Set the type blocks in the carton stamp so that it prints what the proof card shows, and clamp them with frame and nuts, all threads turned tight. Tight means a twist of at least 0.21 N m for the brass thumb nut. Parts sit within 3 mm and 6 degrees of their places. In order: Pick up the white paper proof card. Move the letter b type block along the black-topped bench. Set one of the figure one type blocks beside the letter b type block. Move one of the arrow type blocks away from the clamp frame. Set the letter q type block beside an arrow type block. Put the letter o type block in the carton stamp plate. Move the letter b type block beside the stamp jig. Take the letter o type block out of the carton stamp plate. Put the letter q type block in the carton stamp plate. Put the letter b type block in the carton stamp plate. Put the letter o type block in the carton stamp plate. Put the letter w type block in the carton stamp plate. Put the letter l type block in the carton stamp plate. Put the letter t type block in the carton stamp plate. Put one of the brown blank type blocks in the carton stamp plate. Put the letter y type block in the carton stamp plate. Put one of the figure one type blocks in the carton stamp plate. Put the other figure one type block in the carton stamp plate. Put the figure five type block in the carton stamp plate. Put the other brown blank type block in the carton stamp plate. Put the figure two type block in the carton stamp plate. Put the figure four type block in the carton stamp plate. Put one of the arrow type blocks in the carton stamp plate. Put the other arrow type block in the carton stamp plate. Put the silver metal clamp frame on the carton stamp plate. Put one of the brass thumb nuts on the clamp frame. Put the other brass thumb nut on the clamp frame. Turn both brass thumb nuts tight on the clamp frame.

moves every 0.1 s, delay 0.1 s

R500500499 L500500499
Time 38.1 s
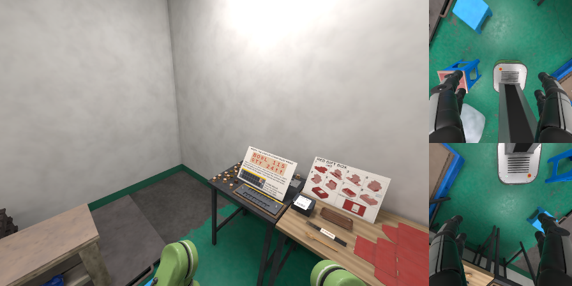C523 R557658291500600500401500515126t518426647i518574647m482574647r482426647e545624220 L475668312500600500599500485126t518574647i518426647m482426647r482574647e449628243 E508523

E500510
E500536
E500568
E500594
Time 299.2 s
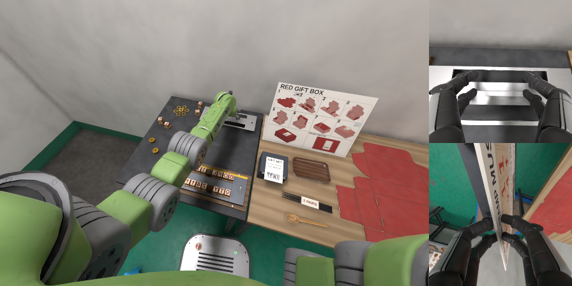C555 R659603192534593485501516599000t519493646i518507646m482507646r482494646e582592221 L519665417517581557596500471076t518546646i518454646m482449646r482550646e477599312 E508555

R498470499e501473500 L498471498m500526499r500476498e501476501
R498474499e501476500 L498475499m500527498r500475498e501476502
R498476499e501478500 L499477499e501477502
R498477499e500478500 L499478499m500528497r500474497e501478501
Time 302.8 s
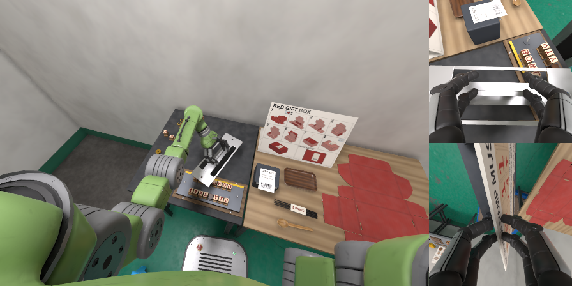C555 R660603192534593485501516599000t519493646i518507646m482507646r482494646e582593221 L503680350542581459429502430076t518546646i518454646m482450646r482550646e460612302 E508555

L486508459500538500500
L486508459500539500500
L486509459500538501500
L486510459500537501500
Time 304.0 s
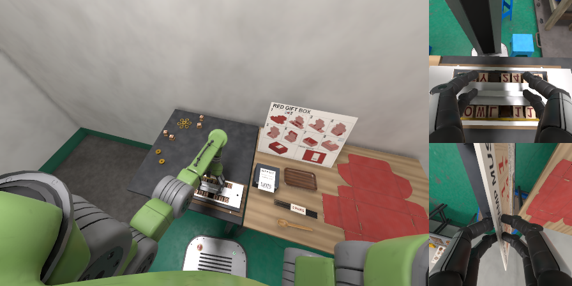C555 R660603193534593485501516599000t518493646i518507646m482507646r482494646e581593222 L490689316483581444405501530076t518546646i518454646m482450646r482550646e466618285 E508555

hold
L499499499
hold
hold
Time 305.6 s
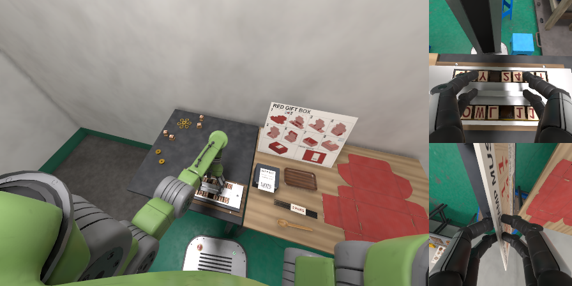C555 R660603192534593485501516599000t518493646i518507646m482507646r482494646e581593222 L491692316483582445404500530076t518546646i518454646m482450646r482550646e467620285 E508555

L499502499
L499501500
L498500500
L498501500
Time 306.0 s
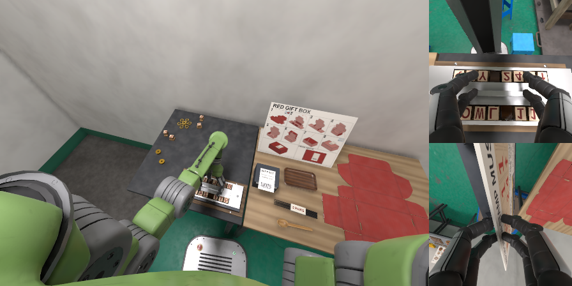C555 R660603192534593485501516599000t518493646i518507646m482507646r482494646e581593222 L491693316483582445404500530076t518546646i518454646m482450646r482550646e467620285 E508555

hold
L499500499
hold
hold
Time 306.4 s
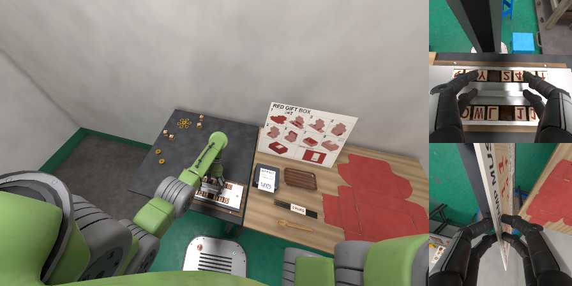C555 R660603192534593485501516599000t518493646i518507646m482507646r482494646e581593222 L491694316483582445404500530076t518546646i518454646m482450646r482550646e467621285 E508555

hold
L499502500
L499505500
L499506500
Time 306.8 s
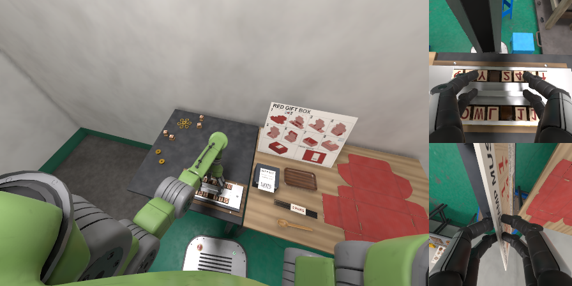C555 R660603193534593485501516599000t518493646i518507646m482507646r482494646e581593222 L491694316483582445404500530076t518546646i518454646m482450646r482550646e467621285 E508555

L499505499
L499502499
L499501500
Le501488503
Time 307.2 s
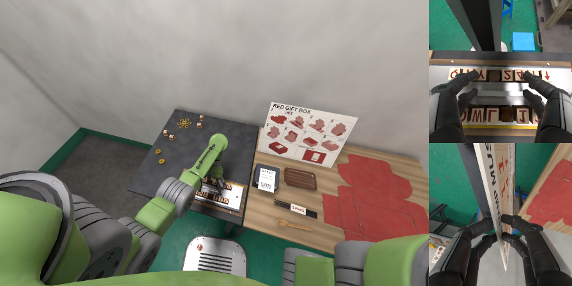C555 R660603192534593485501516599000t518493646i518507646m482507646r482494646e581593222 L491697316483582445404500530076t518546646i518454646m482450646r482550646e467623285 E508555

Le502489503
L498499499
hold
Lt500504500i500496500m500540493r500460493
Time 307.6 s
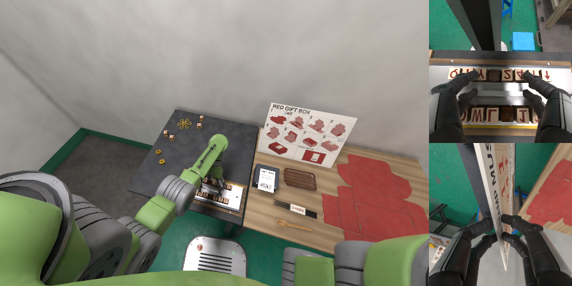C555 R660604193534593485501516599000t518493646i518507646m482507646r482494646e581594222 L491698316483582445404500530076t518546646i518454646m482450646r482550646e467621286 E508555

Lt500510500i500491500m500534496r500465496
Lt500515500i500485500m500528500r500472500
Lt500514500i500486500m500524502r500476502
Lm500521503r500478503
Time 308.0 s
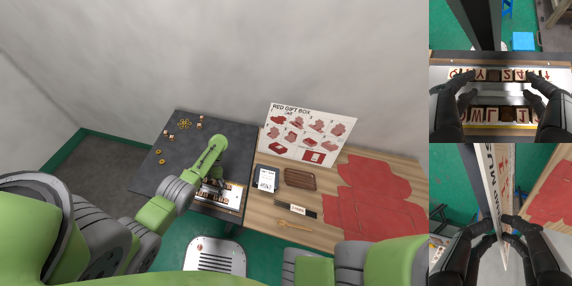C555 R660604193534593485501516599000t518493646i518507646m482507646r482494646e581594222 L491698316483582445404500530098t518558647i518443647m482450647r482550647e467621286 E508555

Lm500519502r500481502
Lm500516502r500483502
Lm500513501r500485501
Lm500511501r500488501
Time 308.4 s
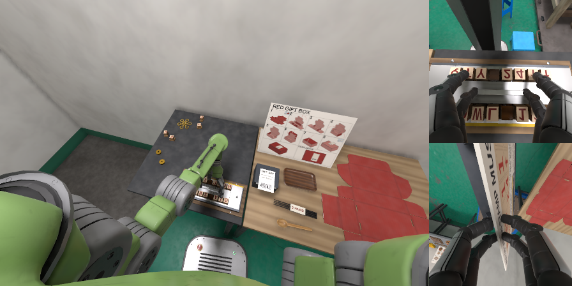C555 R660604193534593485501516599000t518493646i518507646m482507646r482494646e581594222 L491697317483582445404500530110t518564647i518437647m482450650r482551650e467621286 E508555

Lm500508500r500490500
Lm500506500r500493500
Lm500503500r500495500
Lm500501499r500498499
Lm500499499r500500499
Lm500496499r500502499
Lm500495499r500504499
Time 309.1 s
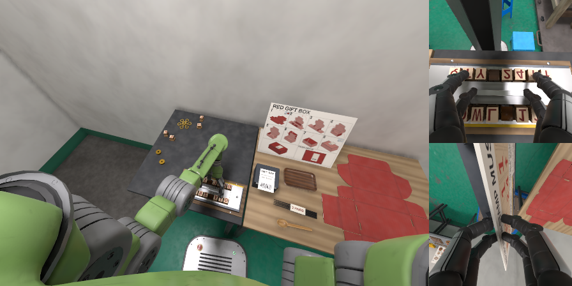C555 R660604193534593485501516599000t518493646i518507646m482507646r482494646e581594222 L491697316483582445404500530111t518564647i518437647m482447649r482552648e467621286 E508555

Lm500493498r500506499
Lm500492498r500508499
Lm500493499r500508499
Lr500506499
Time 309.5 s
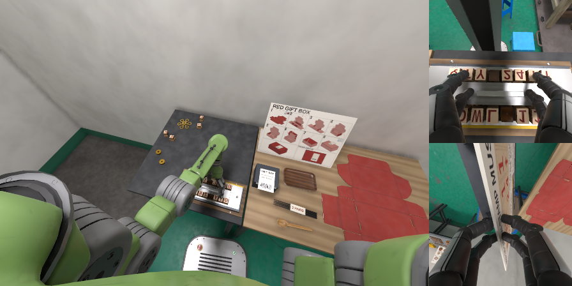C555 R660604193534593485501516599000t518493646i518507646m482507646r482494646e581594222 L491698316483582445404500530111t518564647i518437647m482439647r482560647e467621286 E508555

hold
hold
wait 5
L499499498
hold
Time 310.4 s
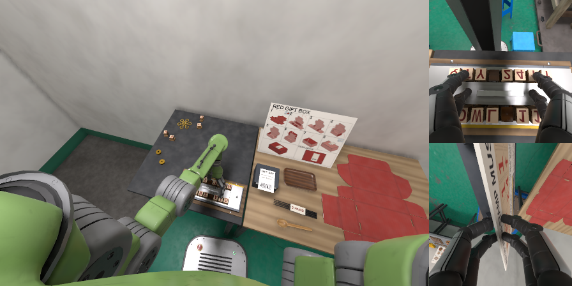C555 R660604193534593485501516599000t518493646i518507646m482507646r482494646e581594222 L491698316483582445404500530111t518564646i518437647m482437647r482563647e467621286 E508555

hold
hold
L498484500t500492500i500505500m500504500r500495500
L495468502501500499500t500487500i500511500m500510500r500490500
L478469512505500498500t500487500i500512500m500511500r500489500
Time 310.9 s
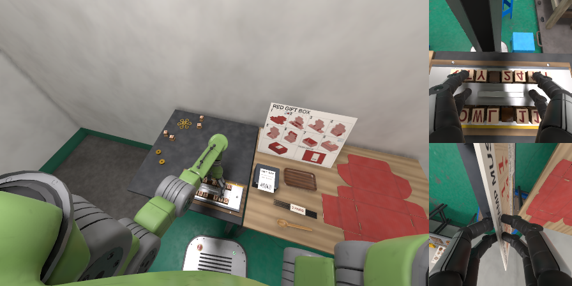C555 R660604192534593485501516599000t518493646i518507646m482507646r482494646e581594222 L491693316484582445404501530105t518560647i518439647m482439647r482561647e466617284 E508555

L459478523509500498500i500512500m500511500r500489500
L447488530511500497500t500496500i500512500m500511500r500488500
L442496534512500496500t500497500i500512500m500511500r500488500
L441500535513500497500t500496500i500512500m500511500r500488500
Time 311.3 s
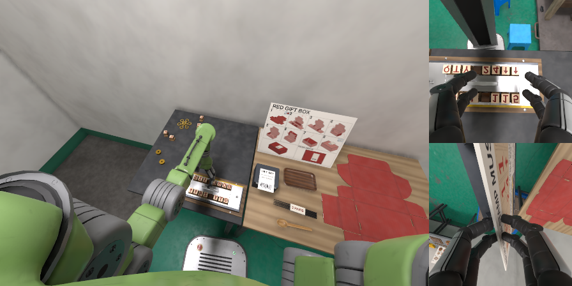C555 R660604193534593485501516599000t518493646i518507646m482507646r482494646e581594222 L473685328488590457404501529079t518549647i518454647m482452647r482547647e457618282 E508555

L441500535514500497500t500493500i500512500m500511500r500488500
L442499535515500497500t500492500i500512500m500512500r500488500
L442500534515500497500t500491500i500512500m500512500r500488500
L441500534515501497500t500490500i500510500m500512500r500489500
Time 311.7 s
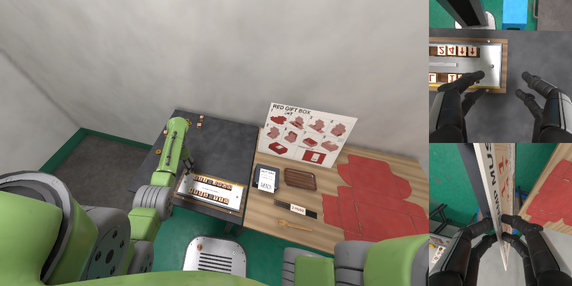C555 R660604193534593485501516599000t518493646i518507646m482507646r482494646e582594222 L449685344494597476404501529058t518541647i518468647m482465647r482533647e448625282 E508555

L442502534514501497500t500488500i500505500m500506500r500495500
L449515531513500498500t500488500i500503500m500506500r500496500
L458529525511500499500t500498500i500505499m500506499r500495499
L471532516508500499500t500490497i500518494m500519494r500481494
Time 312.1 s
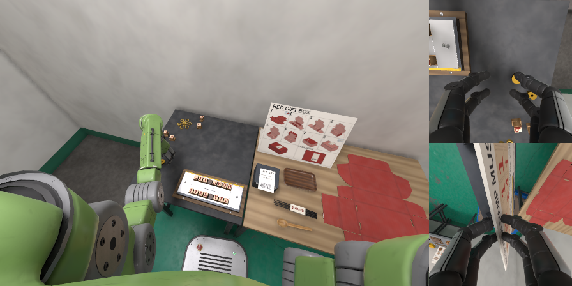C555 R660604193534593485501516599000t518493646i518507646m482507646r482494646e582594222 L427690359500600494404502529037t518528647i518475647m482475647r482525647e441627288 E508555

L483527509506500500500t500496500i500501500m500501500r500499500
L492516503t500491498i500507498m500508498r500493498
Lt500501502i500491503m500491503r500509503
hold
